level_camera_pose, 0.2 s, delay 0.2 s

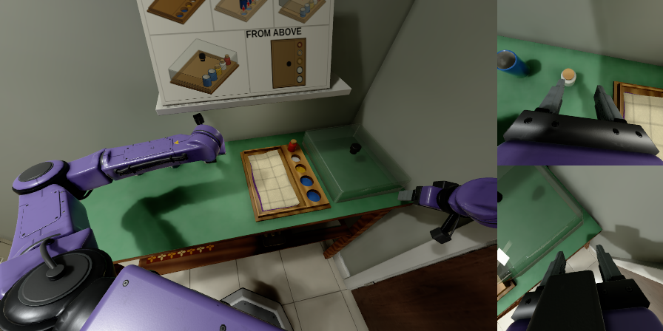R 494 492 282, 18 84 51, 95 0 -32, 60. L -131 489 476, -10 77 63, 98 -1 17, 57. Base. Head 19 50. Camera 583, 0 77 64, 100 0 0
R624623320518584551595500468060 L467622369490577563598499517057 B500500500 E500500

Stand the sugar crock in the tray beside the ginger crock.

L462624370489579560598500519057
